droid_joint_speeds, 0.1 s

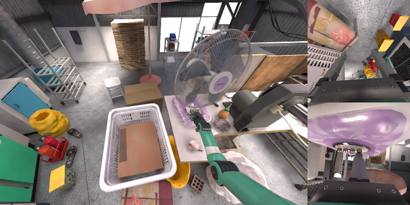R joints 47 26 60 0 -23 0, 420 -648 831, 61 -65 -45, 73 68 0, 0. L joints 0 -21 87 0 -37 0, 238 200 609, 48 0 -88, 0 100 0, 80. Torso joints 248. Base. Camera 257 -56 1486, 49 -48 -72, -70 -72 0

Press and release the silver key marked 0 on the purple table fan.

[0.00, 0.01, -0.01, 0.00, 0.00, 0.00, 1.00, -0.01, 0.00, 0.00, 0.00, 0.00, 0.01, 0.00, 0.001, 0.000, 0.000, 0.00]
